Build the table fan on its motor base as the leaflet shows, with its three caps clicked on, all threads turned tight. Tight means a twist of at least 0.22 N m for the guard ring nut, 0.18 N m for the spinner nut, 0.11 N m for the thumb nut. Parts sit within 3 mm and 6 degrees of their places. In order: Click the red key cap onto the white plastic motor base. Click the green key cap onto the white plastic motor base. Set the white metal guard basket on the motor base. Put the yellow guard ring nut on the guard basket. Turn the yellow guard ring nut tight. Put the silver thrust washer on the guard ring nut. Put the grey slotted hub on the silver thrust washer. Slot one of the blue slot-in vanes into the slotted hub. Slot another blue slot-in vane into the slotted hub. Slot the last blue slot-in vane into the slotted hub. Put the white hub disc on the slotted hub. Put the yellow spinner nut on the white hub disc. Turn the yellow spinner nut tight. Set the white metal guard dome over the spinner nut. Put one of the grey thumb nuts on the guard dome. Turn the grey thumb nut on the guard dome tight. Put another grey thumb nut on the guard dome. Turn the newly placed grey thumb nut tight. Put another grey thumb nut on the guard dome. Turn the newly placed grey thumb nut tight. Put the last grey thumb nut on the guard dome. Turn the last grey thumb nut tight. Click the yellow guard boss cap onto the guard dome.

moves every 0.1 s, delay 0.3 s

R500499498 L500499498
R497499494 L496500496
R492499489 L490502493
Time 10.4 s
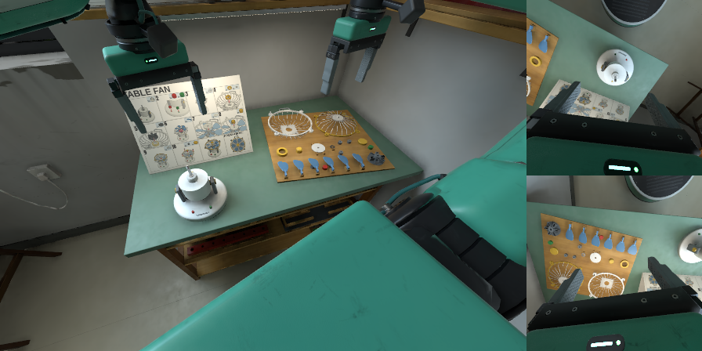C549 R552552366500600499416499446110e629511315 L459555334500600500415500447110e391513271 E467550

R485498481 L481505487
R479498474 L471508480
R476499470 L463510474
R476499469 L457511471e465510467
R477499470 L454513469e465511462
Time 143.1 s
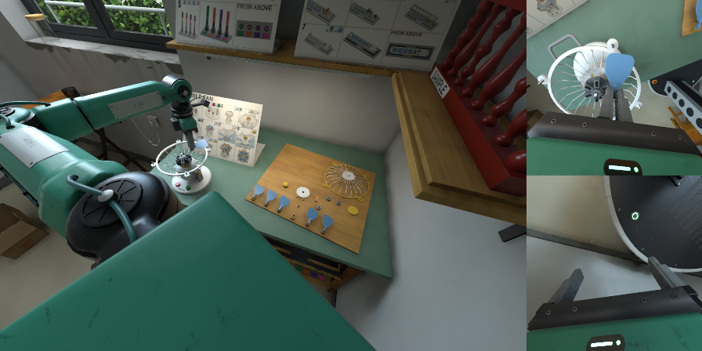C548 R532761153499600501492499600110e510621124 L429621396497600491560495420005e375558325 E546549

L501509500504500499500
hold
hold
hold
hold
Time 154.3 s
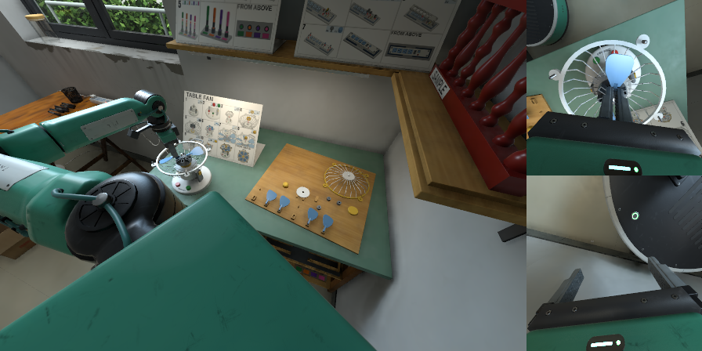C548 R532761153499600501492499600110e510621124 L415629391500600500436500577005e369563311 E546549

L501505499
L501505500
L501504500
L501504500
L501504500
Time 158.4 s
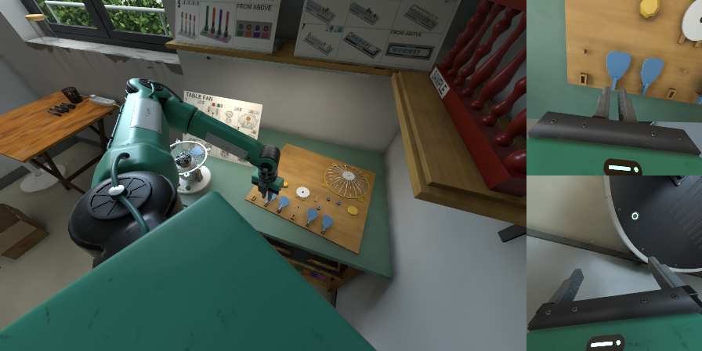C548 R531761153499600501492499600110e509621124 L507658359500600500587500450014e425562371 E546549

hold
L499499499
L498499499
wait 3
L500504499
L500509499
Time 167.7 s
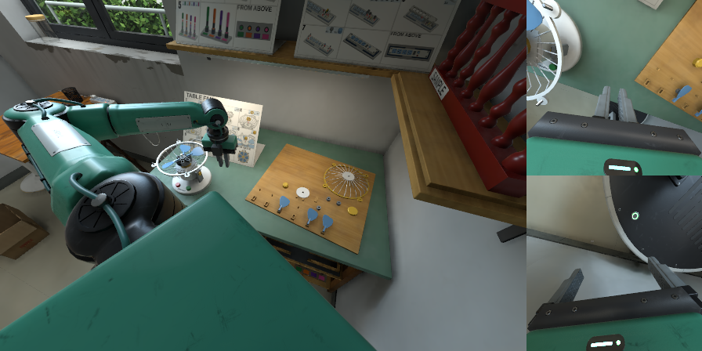C548 R531761153499600501492499600110e510621125 L472632375499600500598501482014e387559343 E546549

L551522476500510500500
L551522476500510499500e554499538
L550521475500510499500
L550520476500510499500
L543520479500509500500
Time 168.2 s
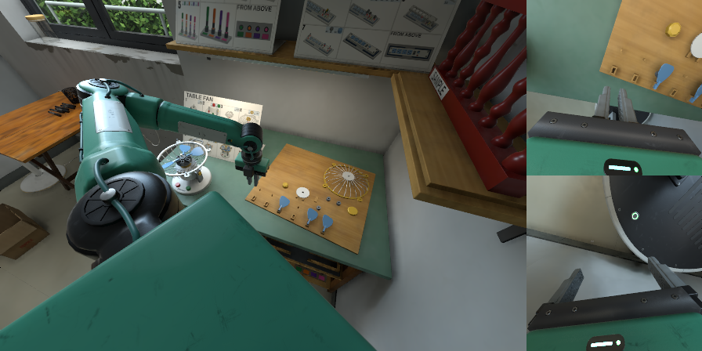C548 R531761153499600501492499600110e509621125 L499644361499600500593500463014e412557365 E546549

L534520483500507500500
L522518489500504499500
L510515494
L503511497
hold
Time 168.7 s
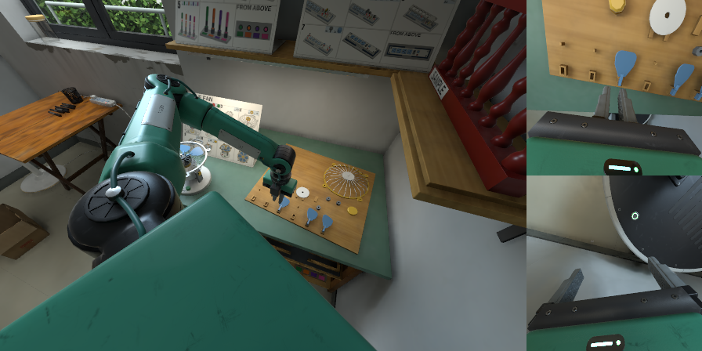C548 R531761153498600501492499600110e509621124 L519655352499600500587500450014e438562375 E546549

hold
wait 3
L499499499
hold
L499499499
hold
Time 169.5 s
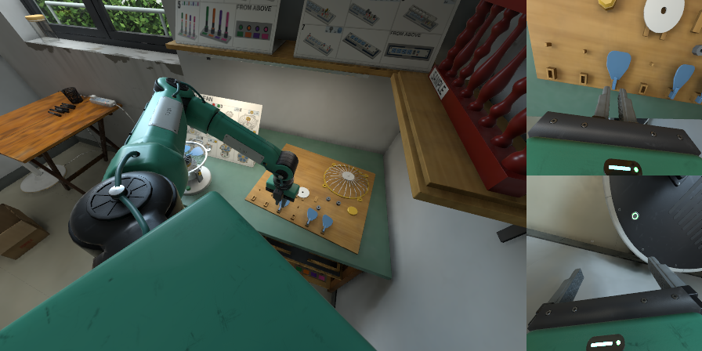C548 R531761153499600501492499600110e509621125 L521658351500600500587500450014e440563376 E546549

hold
L500504499e505498501
L500509499e506501501
L500512500
L500512500501501500500
L500510500
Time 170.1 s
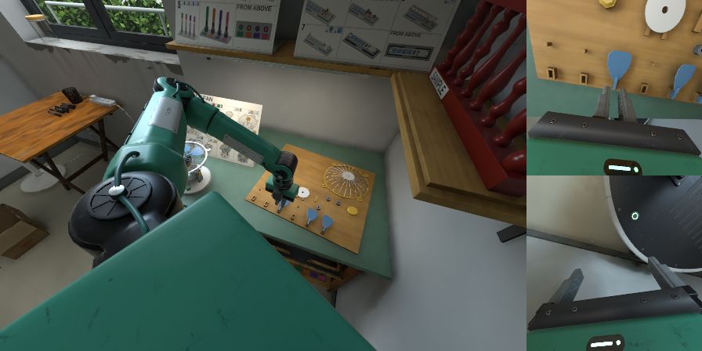C548 R531761153499600501492499600110e509621125 L520660351500600500587500450014e441563376 E546549

L500508499500500500500
hold
L500501499
L500499499500500500486
hold
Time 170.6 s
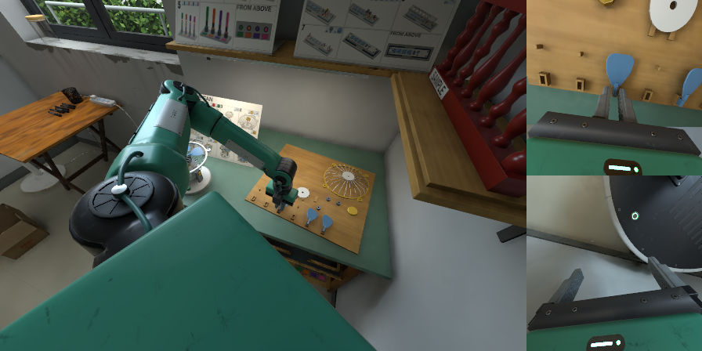C548 R531761153499600501492499600110e509621125 L520666351500600500587500450014e443566376 E546549

hold
hold
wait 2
L499491499
L498482500500501500500
L492472502500505500500
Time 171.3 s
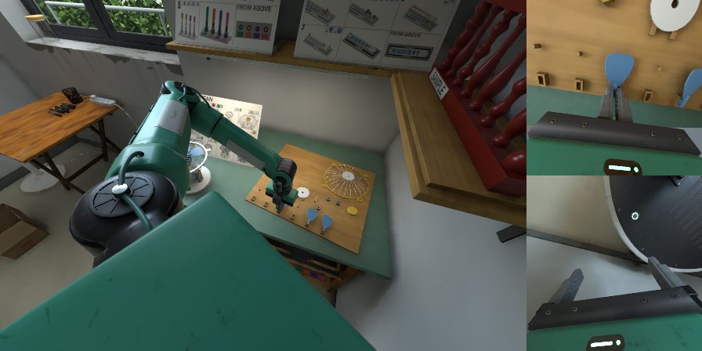C548 R531761153499600501492499600110e509621125 L520666351500600500587500450005e443566376 E546549

L483465505500511500500
L469463510500521500500
L457466514500531500500
L450468516500535500500
L450468517500535500500
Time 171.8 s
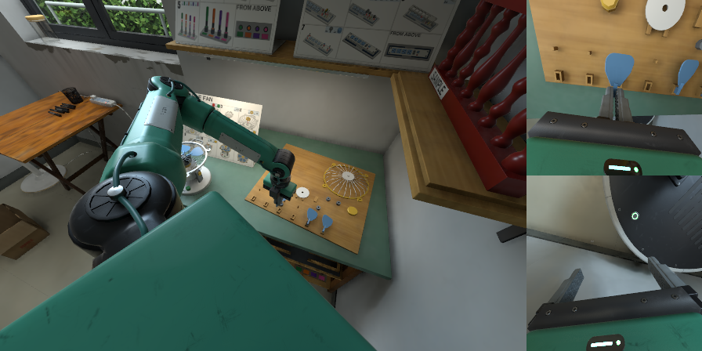C548 R531761153498600501492499600110e509621125 L515653353500600500580500440005e429559373 E546549

L450469518500535501500
L450469517500535501500
L450469517500536501500e451509453
L449471517500536501500e455513453
L448475518500537500500e464514454
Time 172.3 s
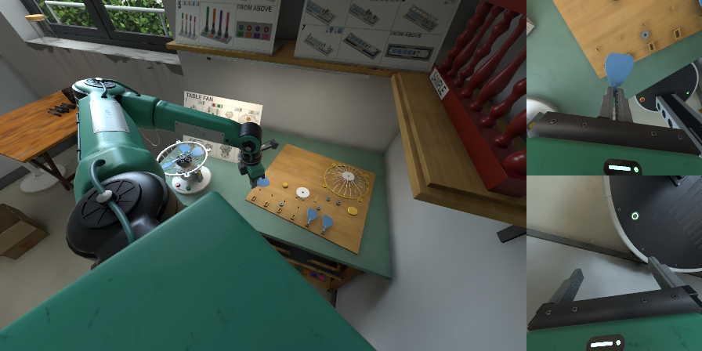C548 R531761153499600501492499600110e509621125 L489636363501600500528500404005e396558353 E546549

L446479519500538501500e468513455
L445485520501539501500e474509458
L444491521501541501500e479509461
L443496521500542501500e484507466
L443499521500541501500e486503469
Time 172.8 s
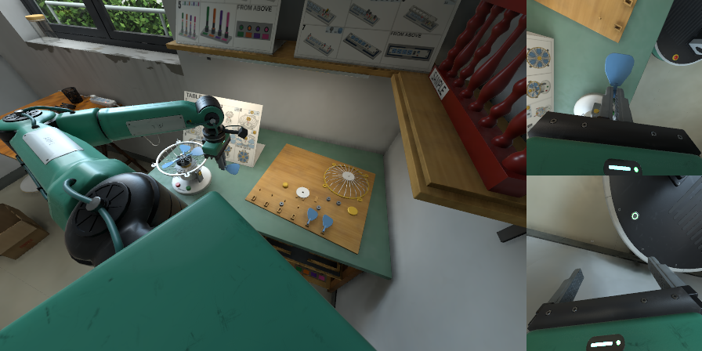C548 R531761153499600501492499600110e510621125 L461622373501600500460500409005e377564328 E546549

L445499521500539501500e489500475
L450500519500536501500e492499481
L462506514501528501500e496500488
L476513510501519501500e498500494
L489516505500510501500
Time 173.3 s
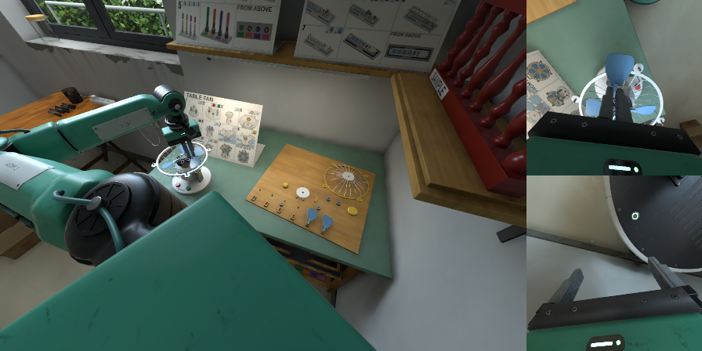C548 R532761153499600501492499600110e510621125 L430621385501600500408501460005e370566312 E546549

L497515502
L501508501
hold
L501499499
hold
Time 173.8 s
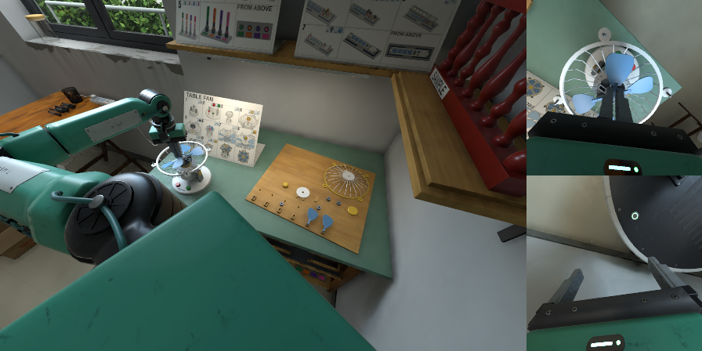C548 R532761153499600501492499600110e510621125 L421628388500600499401500484005e369566311 E546549

hold
hold
L502500500
L503500501
hold
hold
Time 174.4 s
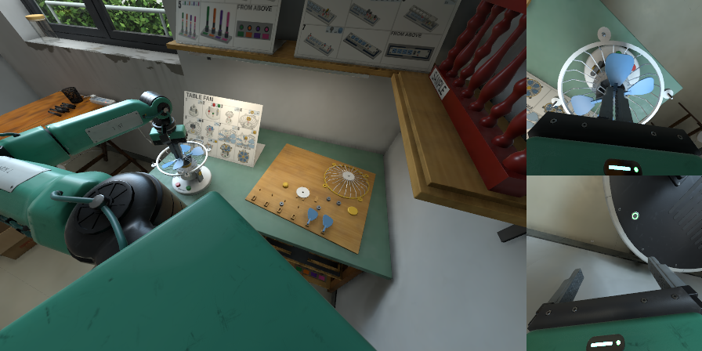C548 R532761153499600501492499600110e510621125 L421628388500600500401500484005e369566311 E546549

hold
L501500499501500500500
L501502500502502500500
L501504500
L501504500
L501504500
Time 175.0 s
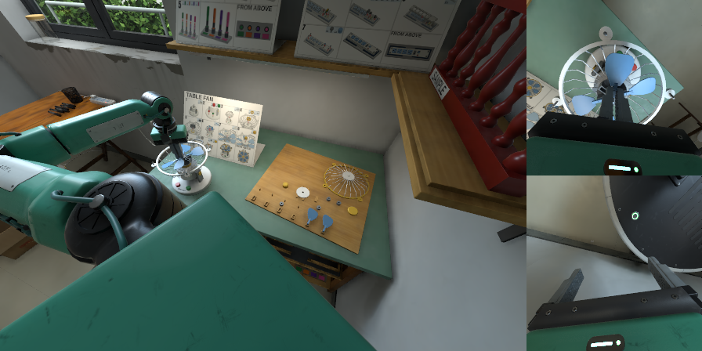C548 R532761153499600501492499600110e510621125 L421629388500600500401500484005e369566311 E546549

L501505500
L501505500
L501505500500499500500e500505499
L501504500500498500500e500505499
L501504500500498500500e500501500
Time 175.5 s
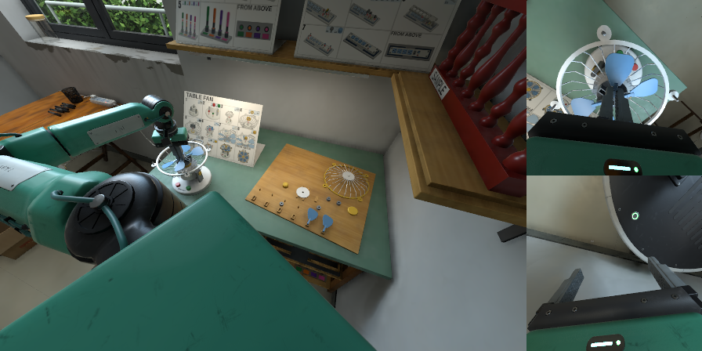C548 R532761153499600501492499600110e510621125 L421632389500600501401500485005e369566311 E546549

L502503500500498500500
hold
hold
hold
L500499499500500500510
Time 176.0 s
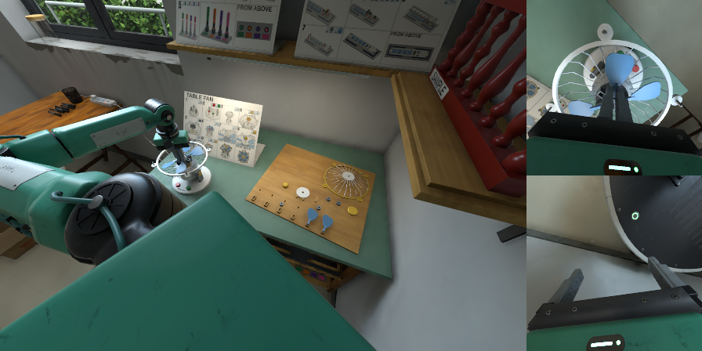C548 R531761153499600501492499600110e510621125 L421634389500600501402500482005e370567311 E546549

L500499499500500500506
hold
hold
L502495500
L502487500
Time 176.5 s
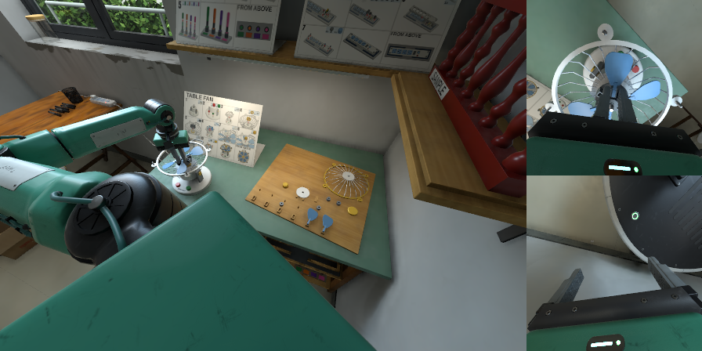C548 R532761153499600501492499600110e510621125 L421634389500600501402501482011e370567311 E546549

L510480496500496500500
L523477490500488500500e501501503
L538482484500479500500e504502510
L551491480500472500500e507501518
L558500477499469500500e510497526
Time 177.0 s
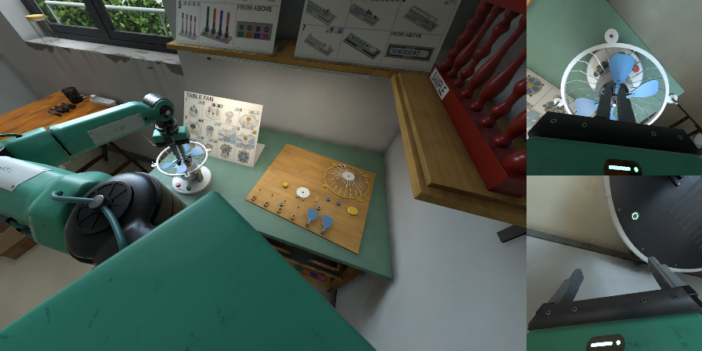C548 R532761153499600501492499600110e510621125 L426627387501600501403501474011e370567312 E546549

L560504477499467500500e513495532
L560507476500467500503e517495536
L560510476500468499500e523493541
L559513476500468499500e528490545
L558515477499468499500
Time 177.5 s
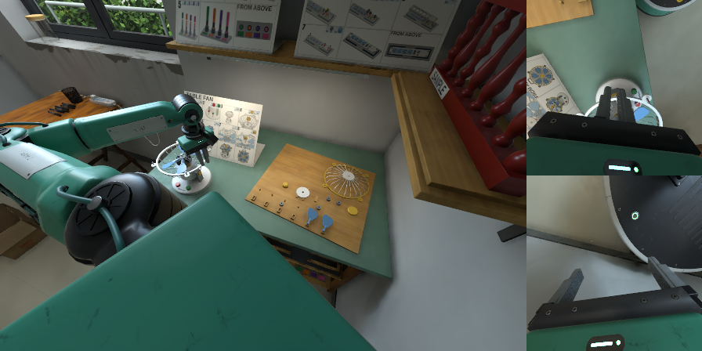C548 R531761153499600501492499600110e510621125 L455626375499600501433500426014e376565326 E546549

L558516477500469499500
L558517476500469499500
L558517476500468499500
L558517476499468499500
L558517477499469499500e569491542
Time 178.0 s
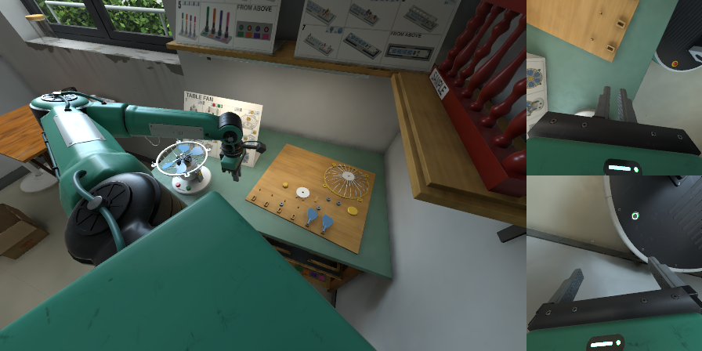C548 R531761153499600501492499600110e509621125 L486635362499600501485501401014e396558353 E546549

L558516477500468499500
L558516476501468500500
L558517475500468500500
L557516476500469499500e571510515
L556516476500469499500e569512509
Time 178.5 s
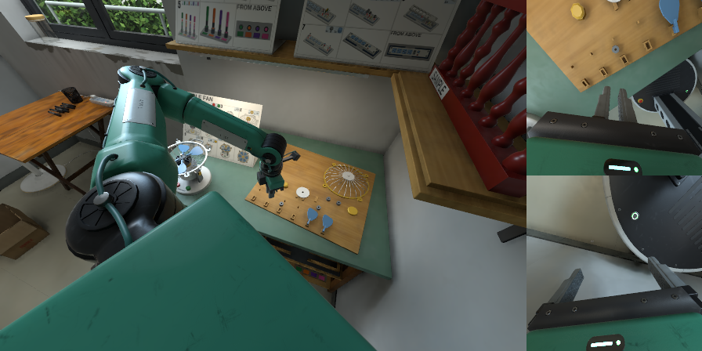C548 R531761153499600501492499600110e509621124 L516644349499600500543501410014e434555374 E546549

L551516478500471499500e562515503
L541516482500476499500e549515499
L527516489500484499500e533515497
L513516495500492499500e516511498
L504512498e506507499
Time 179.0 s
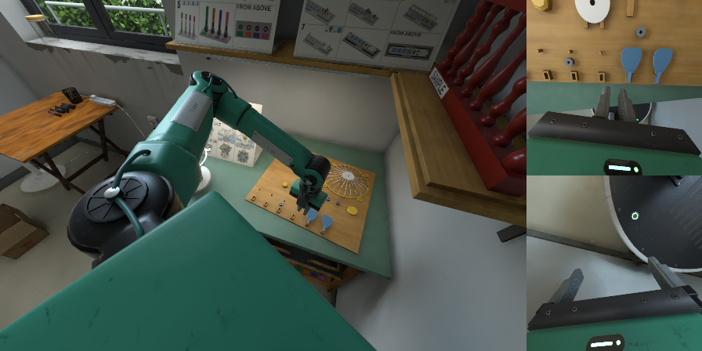C548 R531761153498600501492499600110e509621125 L543653337499600500583500444014e468562378 E546549

Le502505499
hold
hold
hold
hold
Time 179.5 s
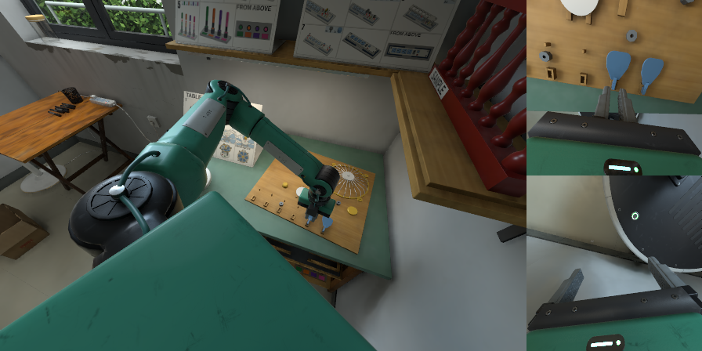C548 R531761153498600501492499600110e509621125 L547659336500600500587500450014e473566378 E546549

hold
L498499499
L497499499
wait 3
L500505499
L500510500501501500500
L500511500
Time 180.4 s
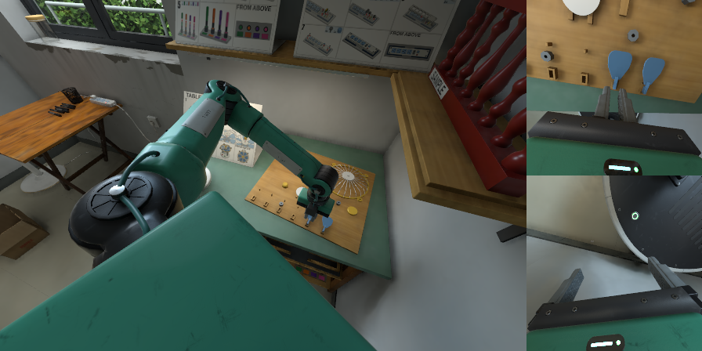C548 R531761153498600501492499600110e509621125 L547659336500600500587500450014e473566378 E546549

L499511499
L499510499
L500508499500500500500
L500505499
hold
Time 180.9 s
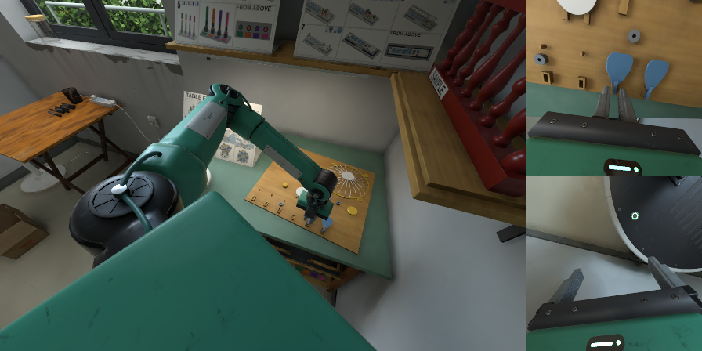C548 R531761153498600501492499600110e509621125 L547664336500600500586500449014e474569377 E546549

hold
L499498499500500500486
hold
hold
hold
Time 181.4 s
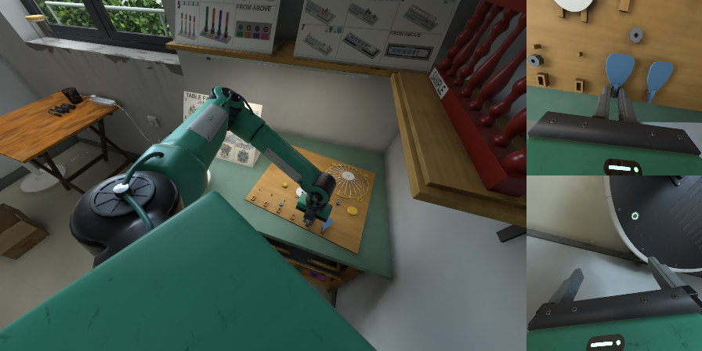C548 R531761153499600501492499600110e509621125 L547666336500600500586500449012e474570377 E546549

hold
hold
L500492500
L498483500
L492472503500502500500e488482503
L483466507500506500500e476477504
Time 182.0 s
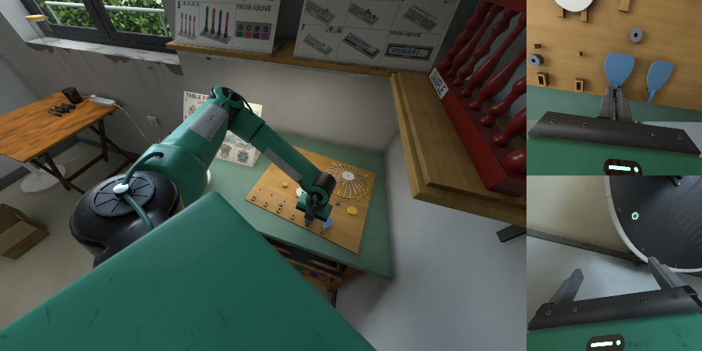C548 R531761153498600501492499600110e509621125 L547665336500600500586500450005e474569377 E546549

L468469514500511500500e459477503
L455474519500515500500e442482500
L448477522500516500500e435484495
L446478523500517501500e432486490
L448478523500517501500e431489483
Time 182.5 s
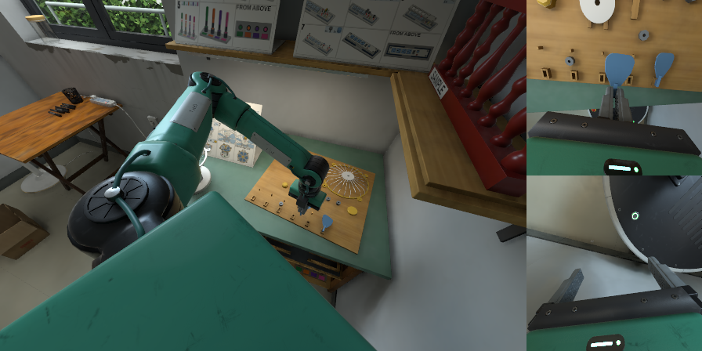C548 R531761153498600501492499600110e509621125 L534650342500600500578500437005e456559379 E546549

L448478523500517501500e431493477
L448478522500517501500
L448478522500517500500
L448477523500517500500
L448478523500517501500
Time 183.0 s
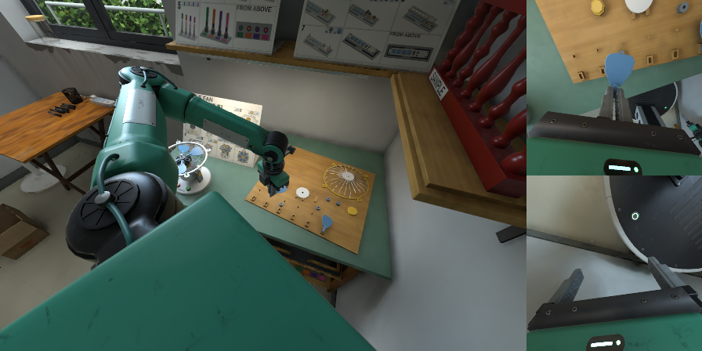C548 R531761153499600501492499600110e509621125 L506638355500600500554500416005e418554368 E546549

L448478522500517501500
L449479523501517501500e456516455
L448481524501518501500
L447484524500518501500
L445488524500518501500e475513461
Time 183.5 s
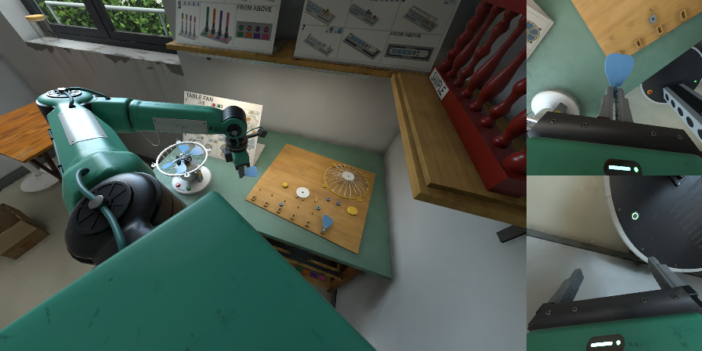C548 R531761153499600501492499600110e509621125 L478627368501600500525500403005e388560345 E546549

L445492525500518501500e479513464
L445495526500518501500e483508469
L446498525500518501500e487505474
L448499524501518501500e490505478
L453500523501516501500e493502484
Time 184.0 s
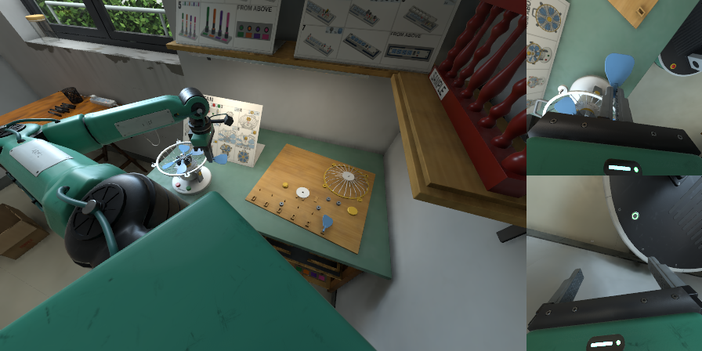C548 R531761153499600501492499600110e510621125 L449621382501600500491500400005e375567324 E546549

L464507517500512501500e496499491
L477513511500508501500e498501495
L490516506e499501498
L498514502501501500500
L501508500
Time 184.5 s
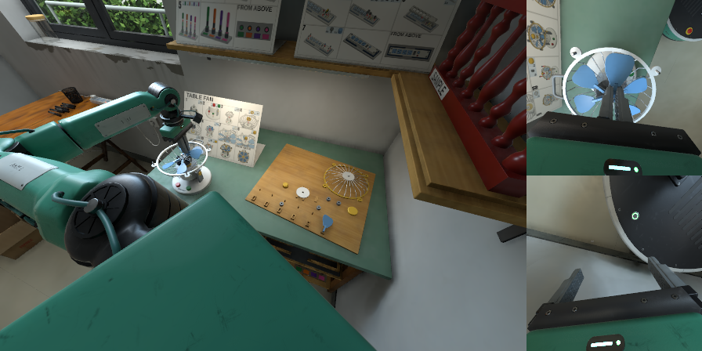C548 R532761153499600501492499600110e510621125 L426624392500600499466500406005e372569316 E546549

hold
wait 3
L502499500
hold
hold
hold
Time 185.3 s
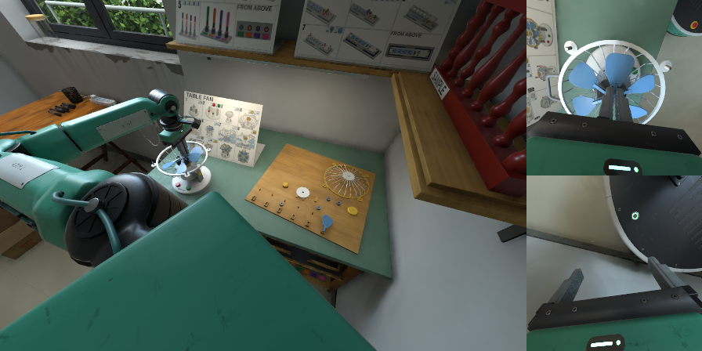C548 R532761153499600501492499600110e510621125 L426628392500600500465500406005e372568316 E546549

L502501500
L502503500500498501500
L501504500
L501505500501499501500
L501505500
L501505499
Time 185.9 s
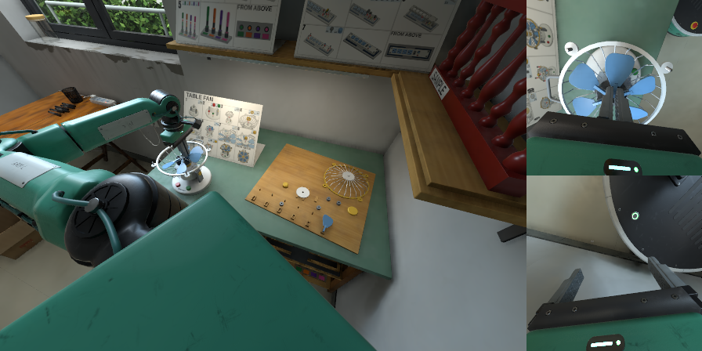C548 R531761153499600501492499600110e510621125 L426629392499600500467500406005e372568317 E546549

L501505499
L501505499500501500500
L501504500500502500500
L500504499500502500500
L501503499500502500500
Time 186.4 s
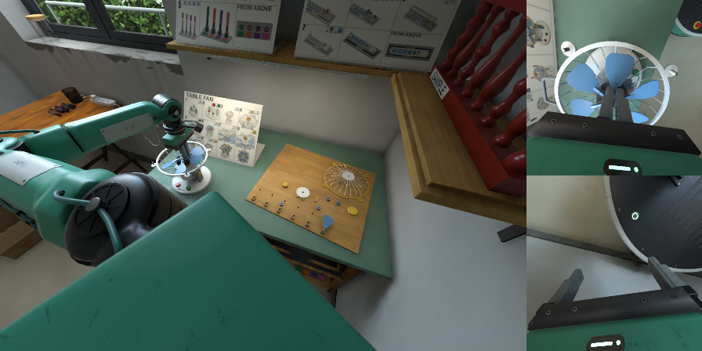C548 R531761153499600501492499600110e510621125 L426633392499600501467501406005e372568317 E546549

hold
L501500500
hold
hold
hold
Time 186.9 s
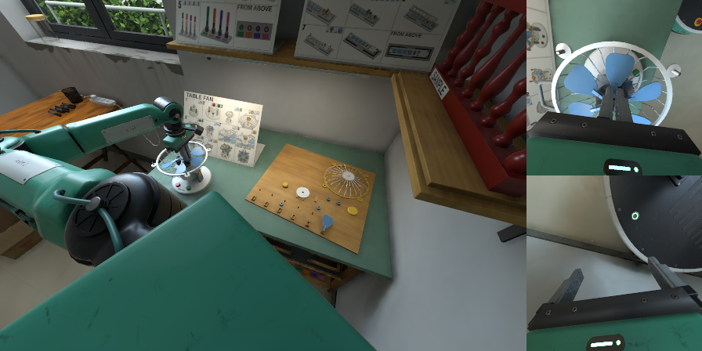C548 R531761153499600501492499600110e510621125 L426634392499600501464501407005e372567317 E546549

L501500500500500500510
L501500500500500500506
hold
hold
L501494499
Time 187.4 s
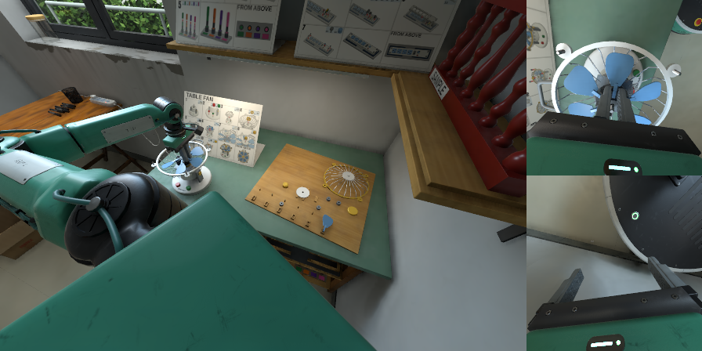C548 R532761153499600501492499600110e510621125 L426635392499600501464500407012e372567317 E546549

L501487499e499503497
L509480496500498500500e500504499
L522476490500494500500e502501504
L537481483500489500500e504498510
L550491477500485500500e507496517
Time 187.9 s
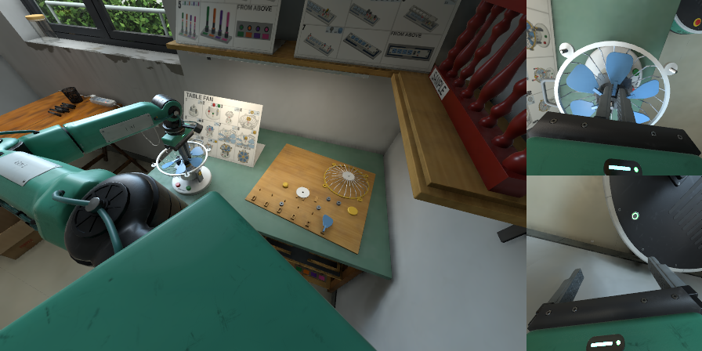C548 R532761153499600501492499600110e510621125 L427630392499600501465501406011e372569317 E546549

L556499474499484500500e510496523
L558503474499483500500e514495529
L557507475500483499500e519493533
L558510474500483499500e522489537
L557512473500483499503e527485541
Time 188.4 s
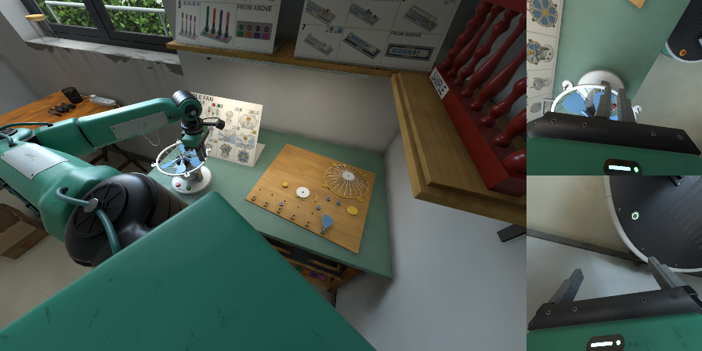C548 R531761153499600501492499600110e510621125 L452626380499600500491500400011e376566327 E546549

L557513474500483499500e535484545
L557514474500483499500
L557514474500483499500
L557515474499484499500
L557514474500484499500e563486543
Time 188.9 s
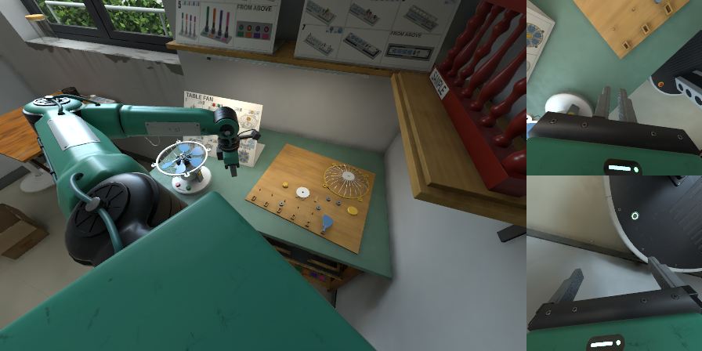C548 R531761153499600501492499600110e509621125 L483632366499600501522501403014e393559350 E546549

L557514474500483499500
L556513474500483500500
L556515473500483500500
L557514474500483499500e575504520
L556514474500483499500e572506514
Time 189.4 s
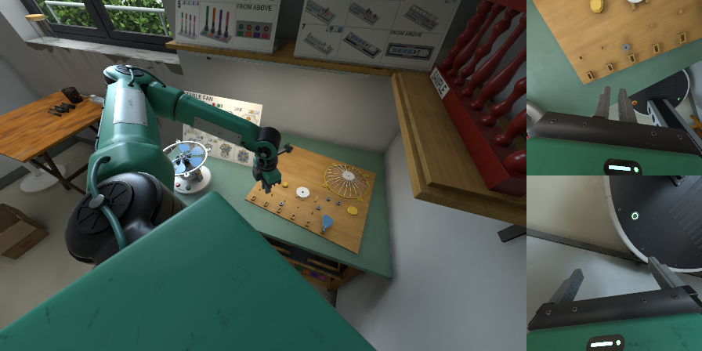C548 R531761153499600501492499600110e509621124 L512640352499600500551500414014e428553372 E546549

L556514473500483499500e572509508
L555514473500484499500e569513501
L554514474500484499500e565515496
L549514477500485499500e557514493
L539514481500487500500
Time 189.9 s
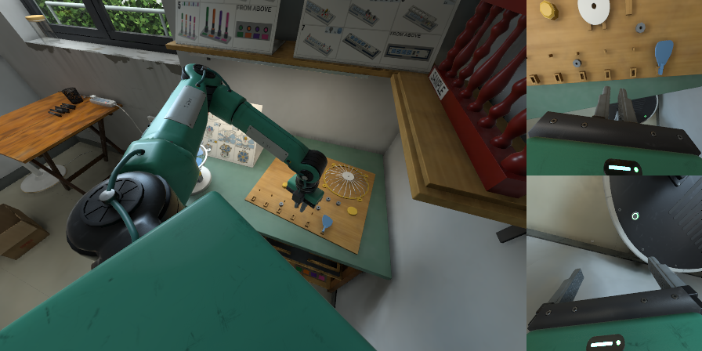C548 R531761153498600501492499600110e509621125 L542649337499600500575500434014e468557379 E546549

L526515487500491500500
L513515494500496499500
L504512498
hold
hold
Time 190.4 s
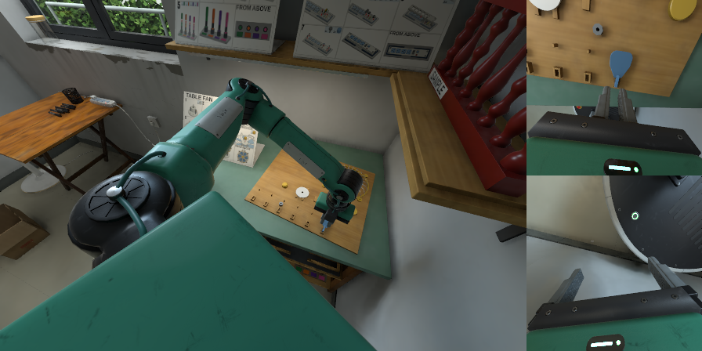C548 R531761153498600501492499600110e509621125 L560657329499600500587501450014e489565375 E546549

hold
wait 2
L498500500
hold
L498499499
hold
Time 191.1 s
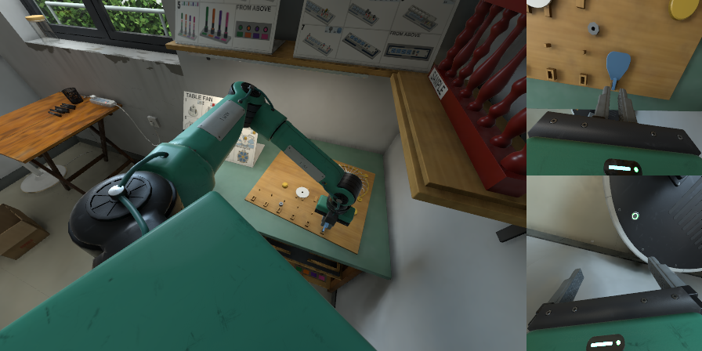C548 R531761153498600501492499600110e509621125 L561659329500600500587500450014e489565375 E546549

hold
L500504499
L499509499
L499512499500501500500
L500511500
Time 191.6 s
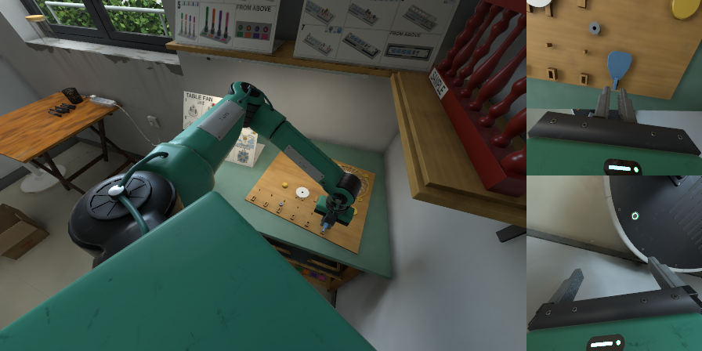C548 R531761153499600501492499600110e509621125 L560660329500600500587500450014e489566375 E546549

L500510499
L499508499
L499504499
hold
hold
